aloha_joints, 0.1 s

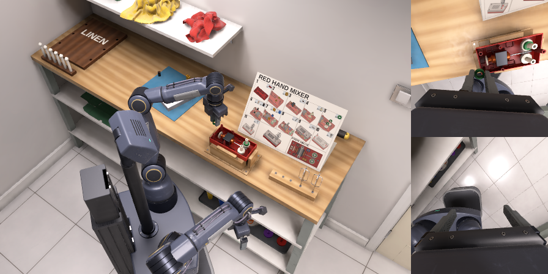R joints -41 -12 -21 108 -23 91 23, 296 -241 67, 0 0 -100, -1 -100 0, 110. L joints -9 3 13 78 -20 107 37, 361 227 173, 0 0 -100, 33 -94 -1, 23. Torso joints 298. Base. Camera 17 -838 1484, 17 60 -79, 95 -30 -2
[-0.159, 0.045, 0.223, 1.354, -0.353, 1.866, 0.639, 0.21, -0.717, -0.216, -0.361, 1.878, -0.399, 1.594, 0.393, 1.00, 0.298, 0.000, 0.000, 0.000]

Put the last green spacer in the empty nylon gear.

[-0.239, 0.186, 0.273, 1.255, -0.369, 1.872, 0.789, 0.17, -0.717, -0.215, -0.361, 1.878, -0.398, 1.594, 0.392, 1.00, 0.298, 0.000, 0.000, 0.000]
